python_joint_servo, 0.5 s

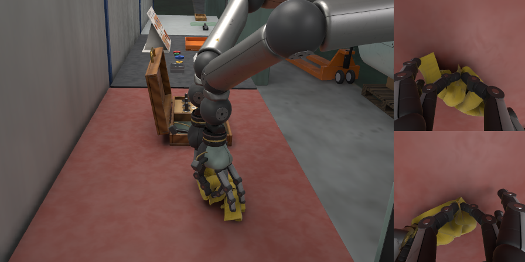R joints 90 2 -128 73 -54 10 -91, 556 -35 46, 0 -2 -100, -26 -96 2, 0, tips 0 -10 145, 23 77 145, 0 8 146, -23 78 145. L joints 87 14 -120 83 -59 0 -58, 530 85 45, 0 1 -100, 79 -62 -1, 0, tips 0 12 143, 23 -77 145, 0 -5 144, -23 -77 145. Torso joints 845. Base. Camera 609 989 611, -4 -92 -40, -100 3 2
right.servo_j([1.564, 0.041, -2.232, 1.267, -0.946, 0.172, -1.589])
right.gripper.move(0.000)
right.move_thumb(0.000, -0.010, 0.145)
right.move_index(0.023, 0.077, 0.145)
right.move_middle(0.000, 0.008, 0.146)
right.move_ring(-0.023, 0.078, 0.145)
left.servo_j([1.514, 0.251, -2.102, 1.454, -1.030, -0.001, -1.015])
left.gripper.move(0.000)
left.move_thumb(0.000, 0.012, 0.143)
left.move_index(0.023, -0.077, 0.145)
left.move_middle(0.000, -0.005, 0.144)
left.move_ring(-0.023, -0.077, 0.145)
torso.move(0.845)
base.move(0.000, 0.000, 0.000)

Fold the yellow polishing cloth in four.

right.servo_j([1.580, 0.047, -2.224, 1.283, -0.957, 0.178, -1.585])
right.move_thumb(0.000, 0.015, 0.131)
right.move_middle(0.000, -0.026, 0.125)
left.servo_j([1.527, 0.256, -2.095, 1.468, -1.043, 0.006, -1.009])
left.move_thumb(0.000, -0.007, 0.133)
left.move_index(0.023, -0.078, 0.145)
left.move_middle(0.000, 0.023, 0.126)
left.move_ring(-0.023, -0.078, 0.145)
